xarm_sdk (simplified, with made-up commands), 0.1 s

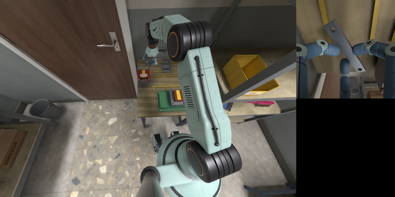R 614 97 899, 0 0 -100, -78 62 0, 22, tips 0 -19 131, 18 10 133, -15 7 131. Base. Camera 34 202 1492, 42 -6 -91, -13 -99 0
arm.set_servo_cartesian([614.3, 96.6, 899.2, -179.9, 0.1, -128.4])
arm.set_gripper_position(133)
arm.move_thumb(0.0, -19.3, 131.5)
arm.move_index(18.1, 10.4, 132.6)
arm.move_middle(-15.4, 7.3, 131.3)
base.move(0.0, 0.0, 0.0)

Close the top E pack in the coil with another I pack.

arm.set_servo_cartesian([607.5, 83.4, 905.2, -179.9, 0.1, -137.4])
arm.set_gripper_position(43)
arm.move_thumb(0.0, -18.3, 130.9)
arm.move_index(12.8, 7.6, 130.0)
arm.move_middle(-13.1, 8.2, 129.7)
base.move(0.0, -0.2, 0.0)
